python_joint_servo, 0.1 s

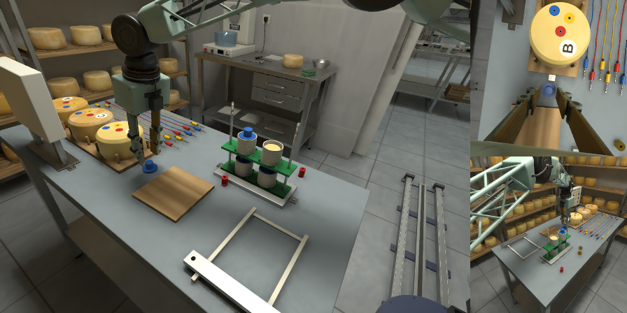R joints -19 69 43 -3 60 20, 1094 349 76, 14 0 -99, 0 -100 0, 44. Torso joints 164. Base. Camera 529 717 496, 45 -70 -56, -82 -57 6
arm.servo_j([-0.330, 1.200, 0.756, -0.049, 1.052, 0.352])
arm.gripper.move(0.044)
torso.move(0.164)
base.move(0.000, 0.000, 0.000)

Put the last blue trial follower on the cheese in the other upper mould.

arm.servo_j([-0.330, 1.209, 0.759, -0.049, 1.040, 0.353])
